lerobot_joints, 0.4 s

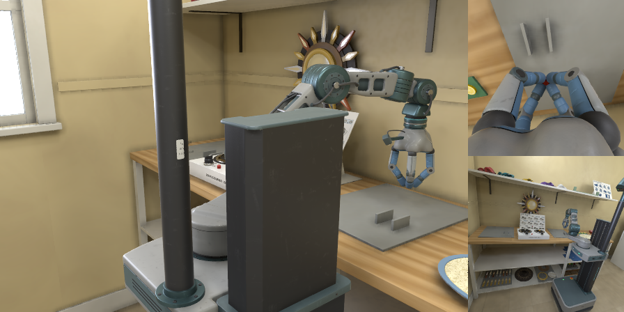R joints 65 44 41 62 -1 76 -49, -26 -613 122, 0 -1 -100, 52 -86 1, 9, tips 0 -14 156, 14 0 156, 0 14 156, -14 0 156. Torso joints 589. Base. Camera -668 476 505, 79 -57 -25, -59 -81 -2
{"j1.pos": 65.1, "j2.pos": 43.9, "j3.pos": 41.1, "j4.pos": 62.2, "j5.pos": -1.3, "j6.pos": 76.4, "j7.pos": -48.8, "grip.pos": 6, "thumb_x.pos": 0.0, "thumb_y.pos": -14.3, "thumb_z.pos": 156.1, "index_x.pos": 14.3, "index_y.pos": 0.0, "index_z.pos": 156.2, "middle_x.pos": 0.0, "middle_y.pos": 13.8, "middle_z.pos": 156.4, "ring_x.pos": -13.8, "ring_y.pos": 0.0, "ring_z.pos": 156.1, "t1.pos": 589.2, "forward.pos": 0.0, "left.pos": 0.0, "turn_left.pos": 0.0}

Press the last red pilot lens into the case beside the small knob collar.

{"j1.pos": 50.2, "j2.pos": 51.4, "j3.pos": 29.7, "j4.pos": 72.7, "j5.pos": -0.8, "j6.pos": 77.8, "j7.pos": -44.7, "grip.pos": 0, "thumb_x.pos": 0.0, "thumb_y.pos": -5.0, "thumb_z.pos": 151.7, "index_x.pos": -1.6, "index_y.pos": 0.0, "index_z.pos": 147.7, "middle_x.pos": 0.0, "middle_y.pos": -2.9, "middle_z.pos": 147.9, "ring_x.pos": 1.9, "ring_y.pos": 0.0, "ring_z.pos": 147.7, "t1.pos": 589.5, "forward.pos": 0.0, "left.pos": 0.0, "turn_left.pos": 0.0}
